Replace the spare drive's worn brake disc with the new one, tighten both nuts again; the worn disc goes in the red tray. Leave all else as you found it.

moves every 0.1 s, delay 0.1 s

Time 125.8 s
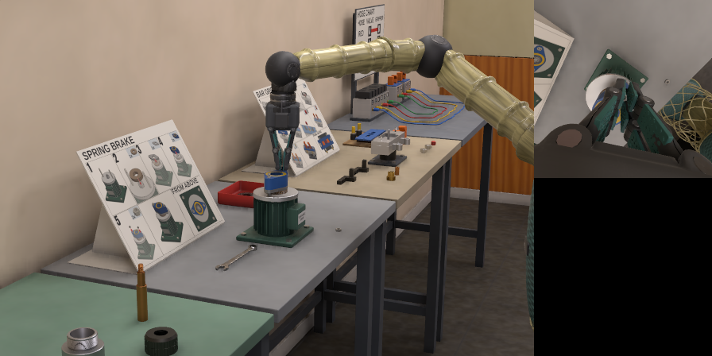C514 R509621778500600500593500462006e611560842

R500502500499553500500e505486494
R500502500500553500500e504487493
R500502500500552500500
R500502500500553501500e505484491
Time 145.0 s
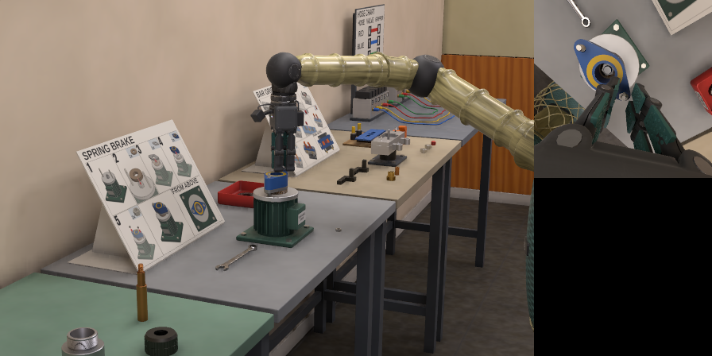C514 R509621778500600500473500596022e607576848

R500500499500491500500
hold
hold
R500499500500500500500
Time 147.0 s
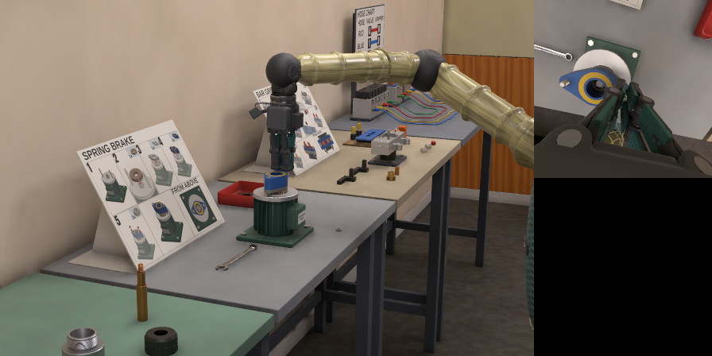C514 R509622778500600500561500580006e609570846

R501500500500553500500e503490497
R501500500500553500500
R501500499499553500500e504487496
R501500499499554500500
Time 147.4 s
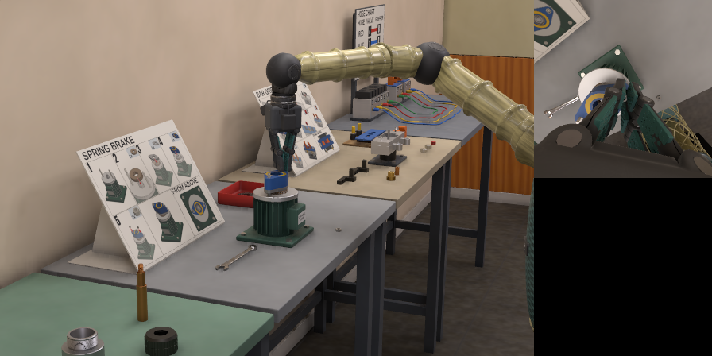C514 R509622778500600500599500512006e610565844

R501500499499554500500e503487494
R501500500499553500500
R501500500499553500500e504487494
R501500500499553499500
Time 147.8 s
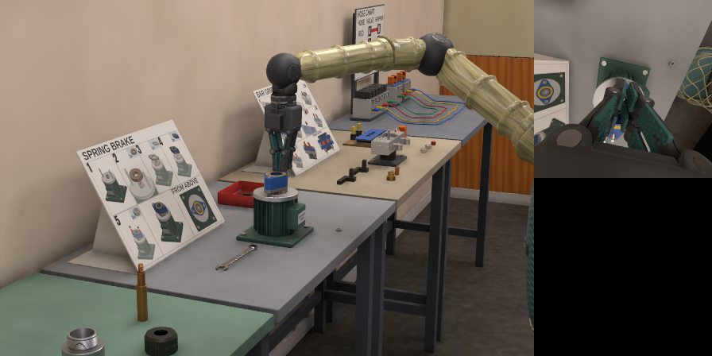C514 R509622778499600500571501430006e612559842

R501500500499553499500e503486493
R501500499499554500500
R501500500499554500500e504484491
R501500500499553500500
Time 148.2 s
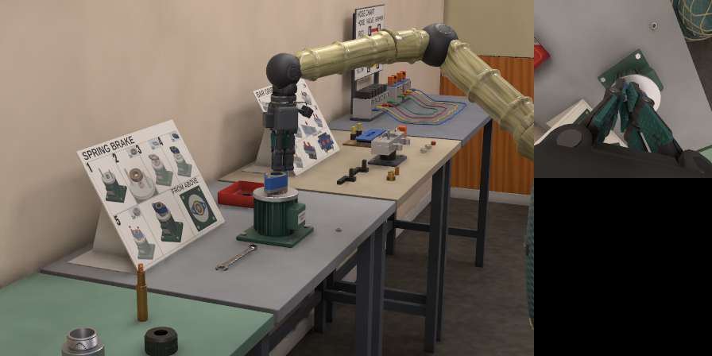C514 R509622778499600500508500400005e614552838

R501500500499554499500e504483489
R501500500499555499500e503483487
R501500500499556499500e504482486
R501500500500556500500e504480484
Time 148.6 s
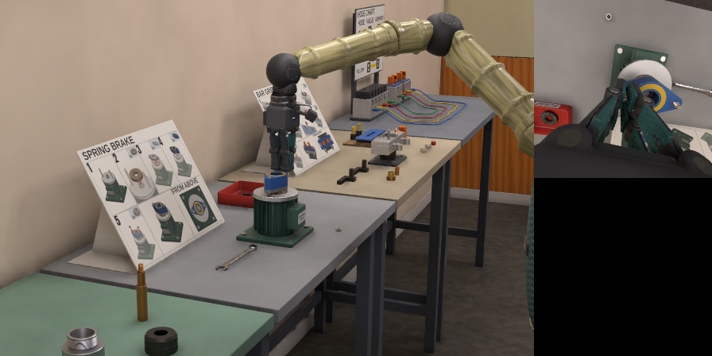C514 R509622778500600500426500433005e616544832

R501500500500556500500
R501500500499556500500e504478480
R501500500499551500500
R501500500499538500500e502486485
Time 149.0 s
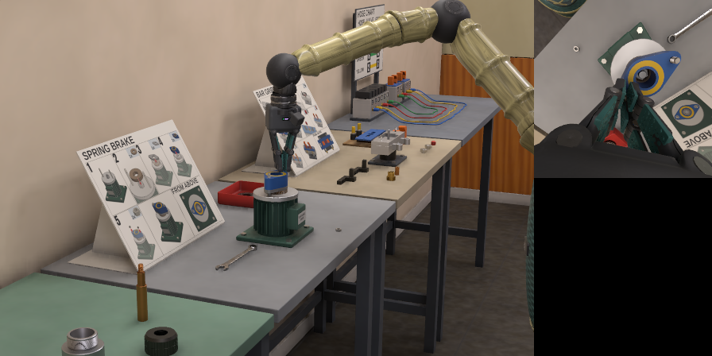C514 R509622778500600500400500504005e617534824

R501500500500524500516
R501500500500512500500
R500500500
hold
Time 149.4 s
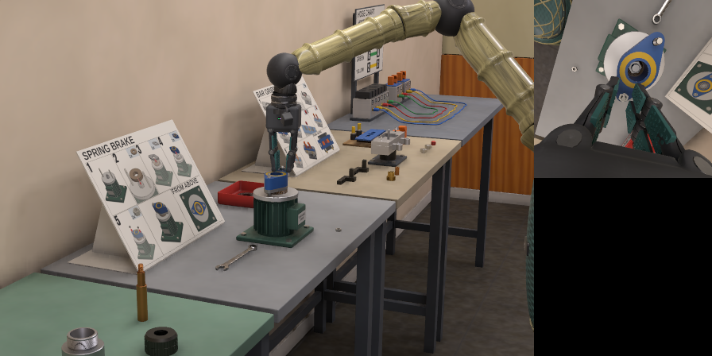C514 R510622778499600500402499520022e618532821

R499501500500495500500
R500500500500482500500e498510510
R500500500500468500500
R500501501500456500500e496519519
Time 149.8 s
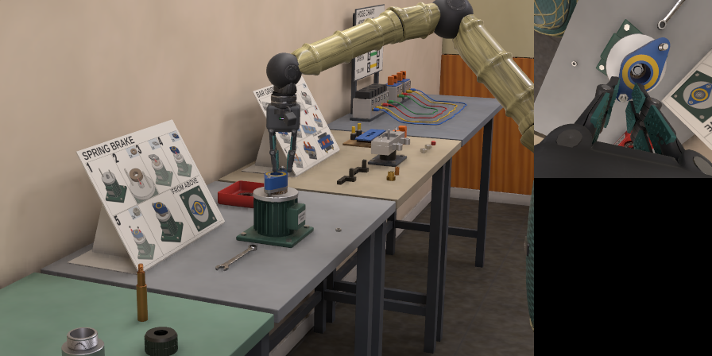C514 R509622778500600500400500494022e618535824

R500500499501448500500e495522521
R500500499501445500500
R500501500500445500500e495521517
R501501500500445500500e495522517
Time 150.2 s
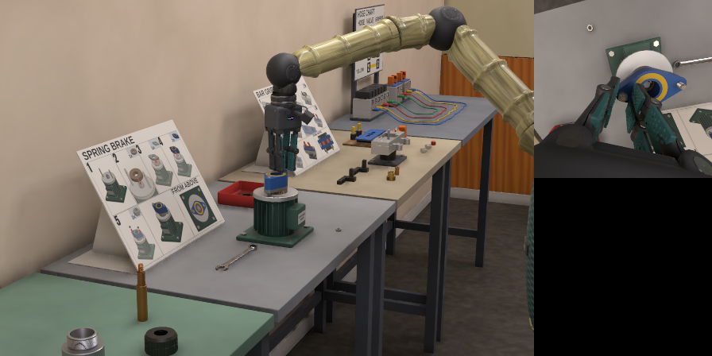C514 R509622778500600500436500423022e616544833

R500501500501446500500
R500501499501447500500e495519512
R500501499501447500500
R500501500500448500500e496518511
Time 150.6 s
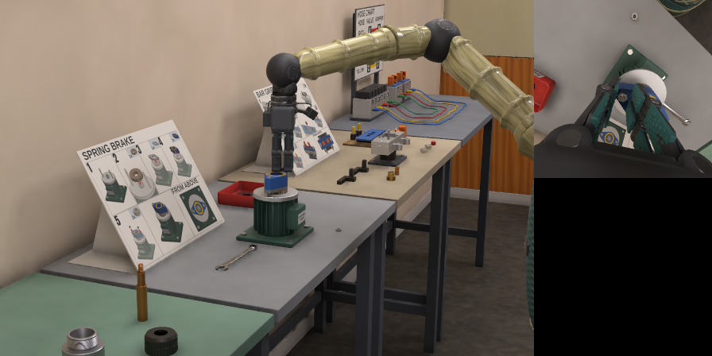C514 R509622778500600500521500402022e614552838

R501501499500447500500
R500501500501447500500e495517509
R500500500501447500500
R500501500501447500500e496516507
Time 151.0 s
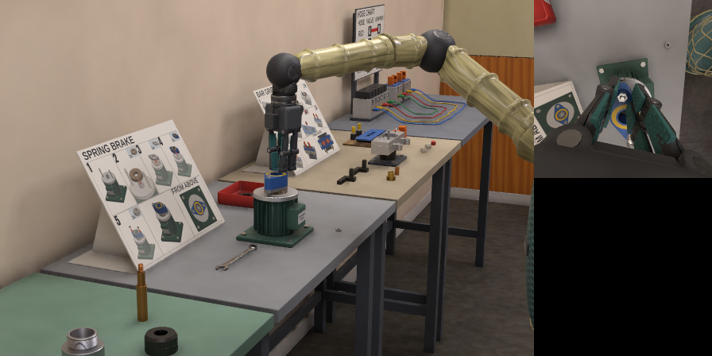C514 R509622778500600500585500448022e612559842

R501501499501447500500
R500501499501447500500e496515506
R500500500500447500500
R500500500500447500500e496514506
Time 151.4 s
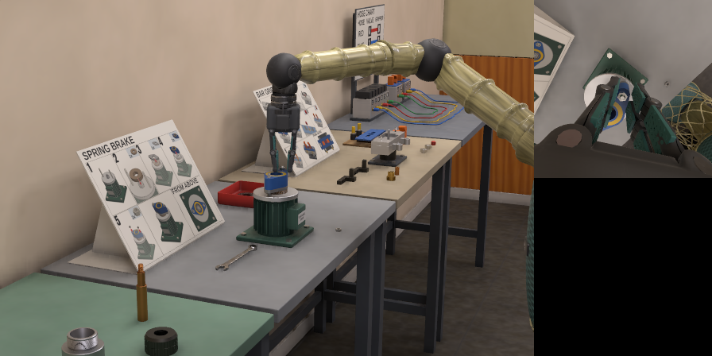C514 R509622778500600500599500515022e610566845

R501500499500447500500
R500500499501449500500e496513504
R500500499501450500500
R500501499500450500500e496512503
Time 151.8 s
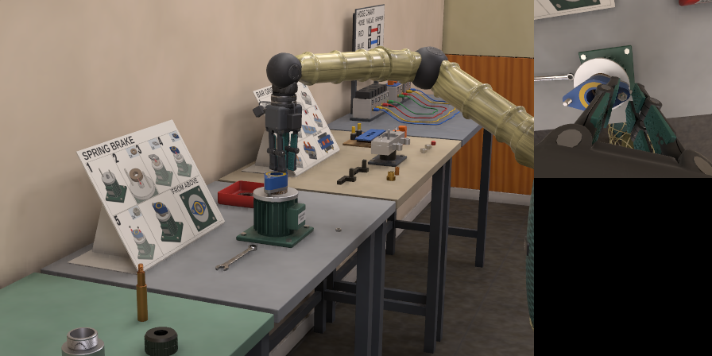C514 R509622778500600500551500586022e609571846

R500500500500450500500
R500500500500453500500e497511503
R500500499501458500500
R500500499501466500500
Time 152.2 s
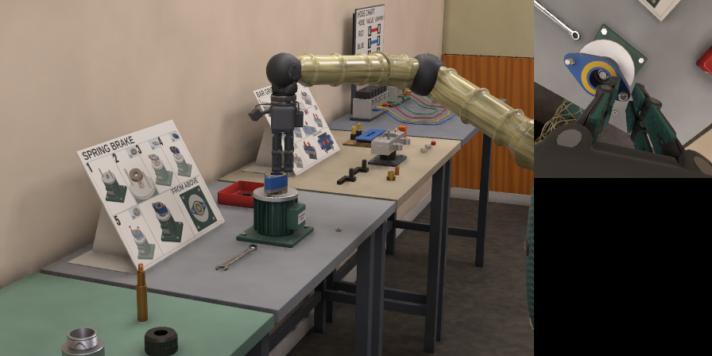C514 R509622778500600500486500599022e607575848

R501500499500475500500e499506502
R501500500500484500500
R500500500500492500500
R500500499500497500500
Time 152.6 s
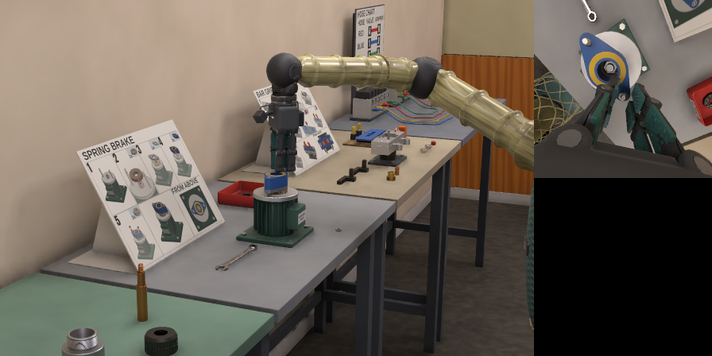C514 R510622778500600500466500594022e607577848

hold
hold
R500500499500500500478
hold
hold
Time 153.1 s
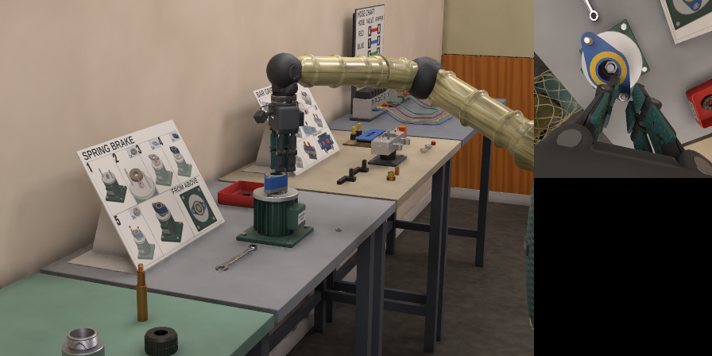C514 R509622778500600500466500594008e607577848

hold
hold
R501500499500510500500
R501500499500524500500e501496499
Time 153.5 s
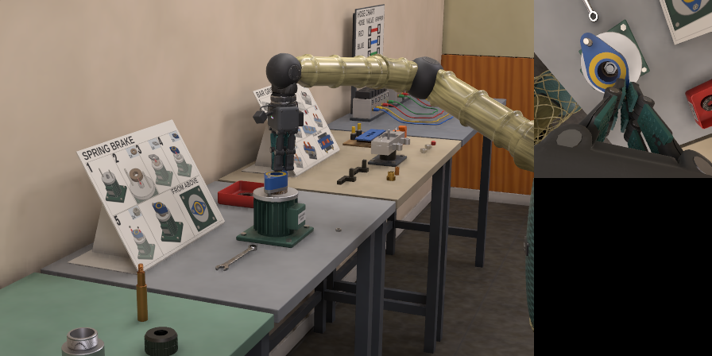C514 R509622778499600500471500596006e607576848

R501500499500537499500
R501500499500547499500e502492498
R501500499500551500500
R501500500499552500500e504490498
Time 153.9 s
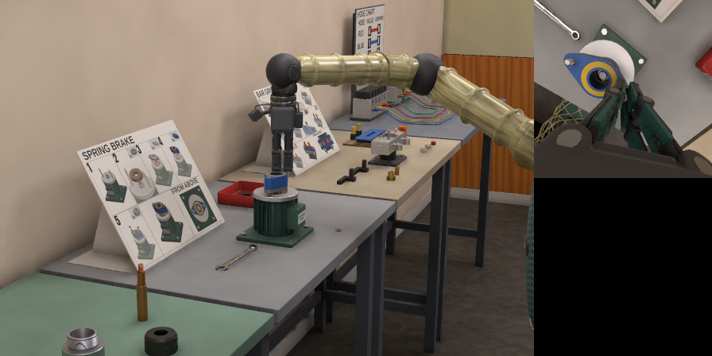C514 R509622778500600500526500597006e608573847

R501500500499552500500
R501500500500552500500e504489497
R501500500500552499500
R501500500499552500500e503489496
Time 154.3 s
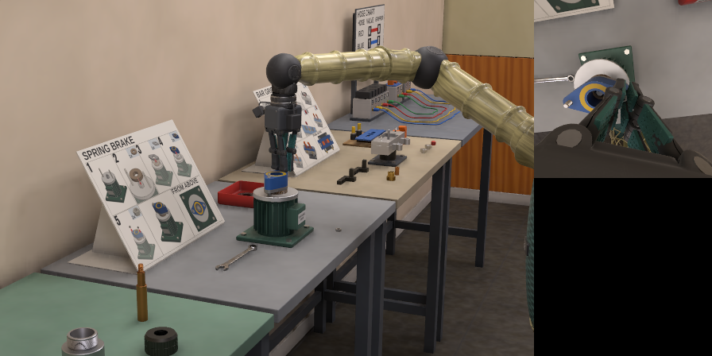C514 R509622778500600500586500551006e610568845

R501500500499552500500
R501500500499552499500e503488495
R501500500500553500500
R501500500500553500500e503487494
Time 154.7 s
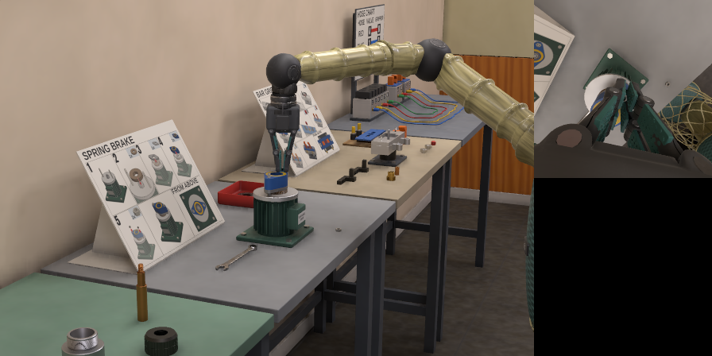C514 R509622778500600500594500466006e611562843

R501500500499552500500
R501500500500552500500e504486493
R500500500500554500500
R500500500500555500500e504483491
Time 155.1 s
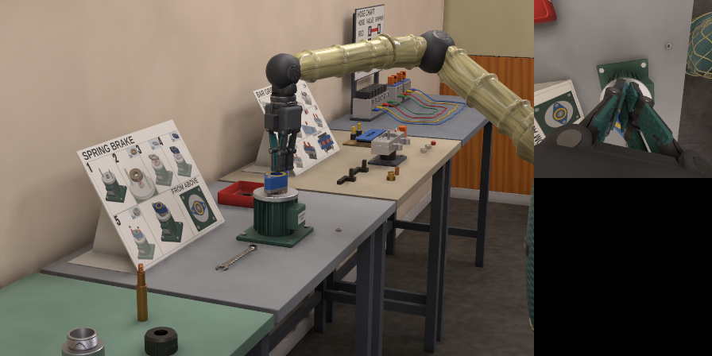C514 R509622778500600500542500409005e613556840

R500500500500555500500
R500500500500554500500e504482489
R500500500500554500500e504483489
R500500500500550500500
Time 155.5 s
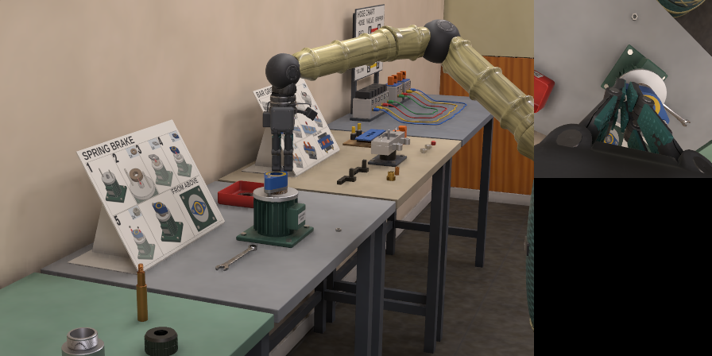C514 R509622778500600499463499407005e614548836

R500500500501537500500e503486490
R500500500501524500516
R500500500501512500500
hold
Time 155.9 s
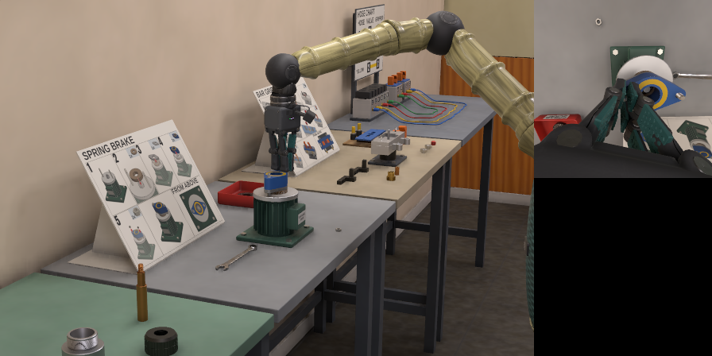C514 R509622778500600500430500429022e615544832

hold
hold
hold
R500494499500499500500
R501487499500497500503
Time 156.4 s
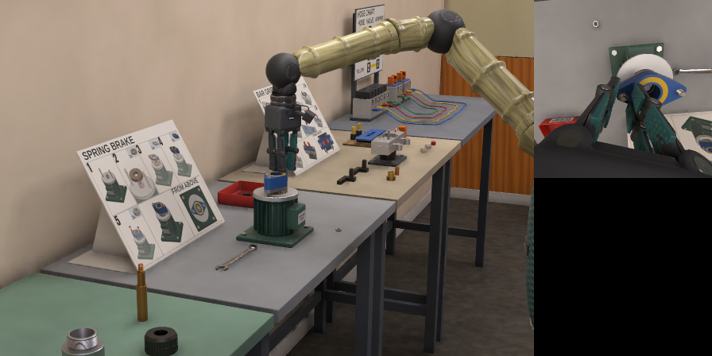C514 R509622778500600500430500429022e616544832

R508484499500492500503
R517486499501485500505e513501511
R530490500501478500500e521504520
R540494501500473500508e528505525
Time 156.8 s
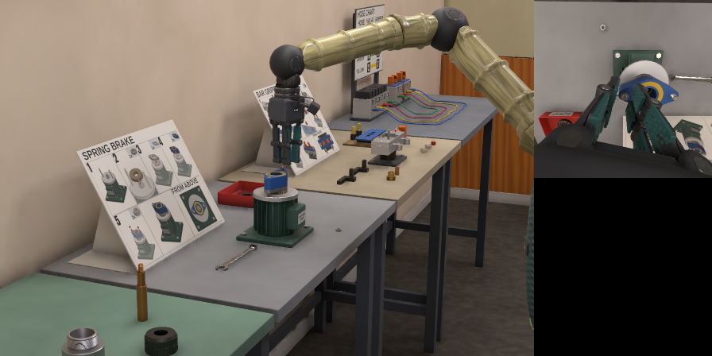C514 R515616778500600500442500418022e621544837

R545498500500472500500e531507527
R545504499500471500507e528511526
R540514499500469499500e523516525
R534524500500468499504e515521523
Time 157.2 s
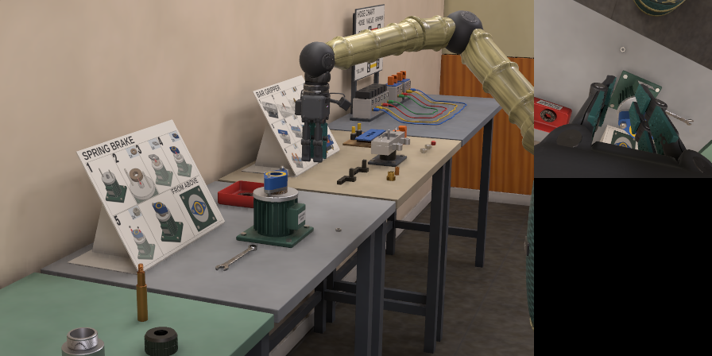C514 R536617778499600500488500401033e634548848

R526536500500466499500e507525521
R519544499500465499504e500527518
R511548499500466499500e495527515
R506548500500469500500e492525511
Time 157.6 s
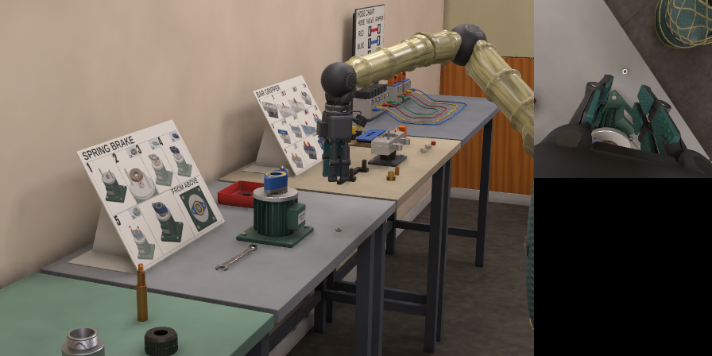C514 R544633778500600500533500406041e635559856

R503545500500473500500e490523508
R501539499500478500500e491519506
R500529499500485500500e493514504
R500518500500491500503e496508502
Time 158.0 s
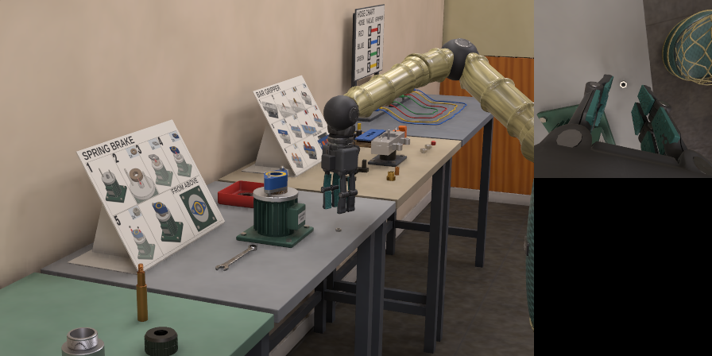C514 R545652778500600500568500426041e631568859

R500508500e498504501
hold
hold
hold
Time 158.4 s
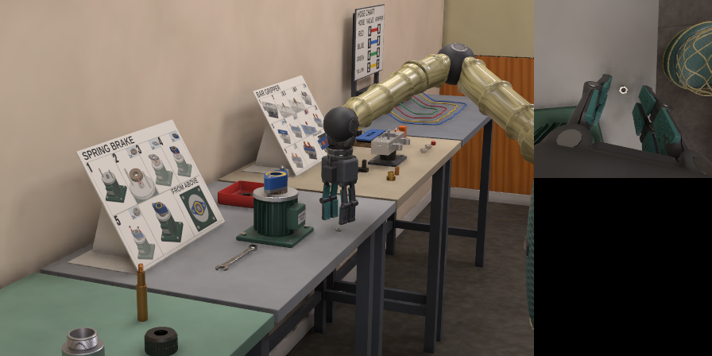C514 R545654778500600500570500428044e630569859

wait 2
R500503499500500500491
R501507499500500500482
R501511499
R500512499
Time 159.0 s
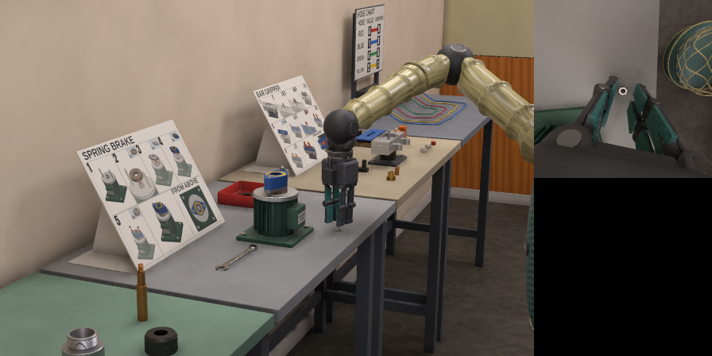C514 R545658778500600500570500428026e630569859

R500511499
R500509500
R500505500
R500502499500500500497
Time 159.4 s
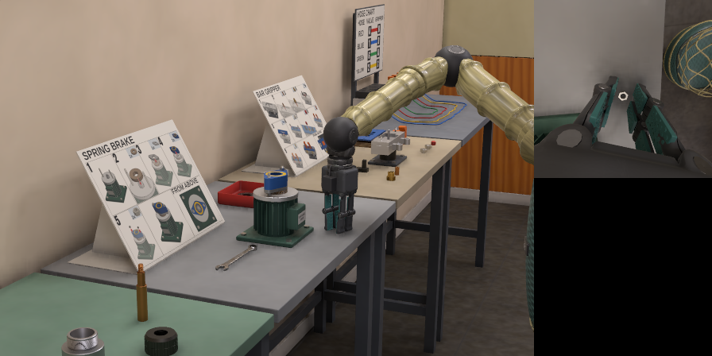C514 R545661778500600500570500428026e628570859

hold
hold
hold
hold
R500499500500500500477
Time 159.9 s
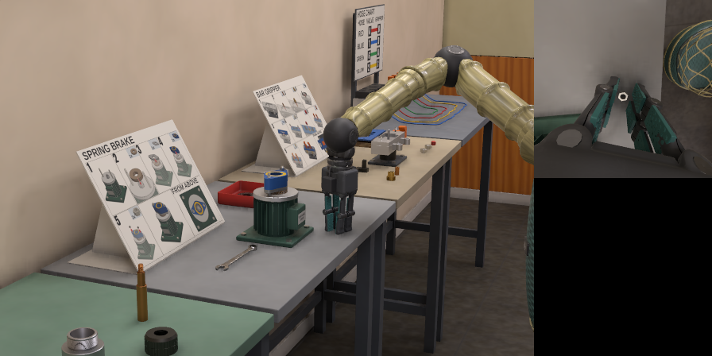C514 R545661778500600500570500428023e628570859

hold
hold
hold
hold
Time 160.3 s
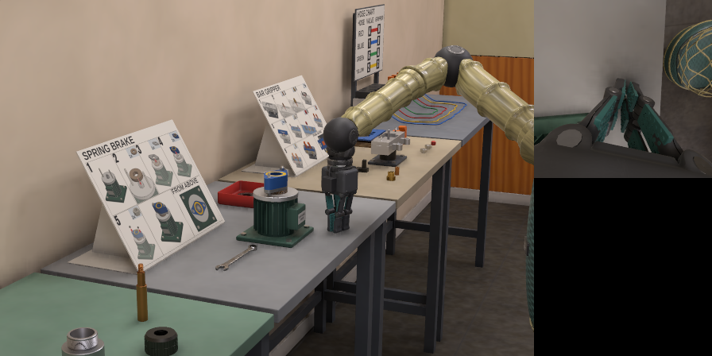C514 R545661778500600500570500428006e628570859

hold
R501491499500497500500e503499501
R501479499500492500500e505499502
R500466500501481500500
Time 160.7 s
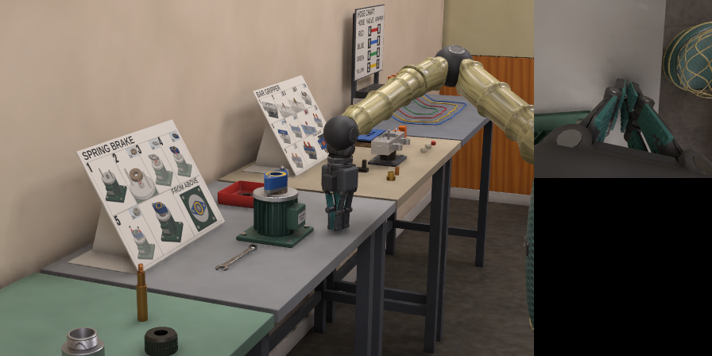C514 R546655778500600500576500435006e630570860

R500457500501470500500
R499451498500463500500e508492500
R497450498500459500500e504495499
R493451497500456500500e498495496
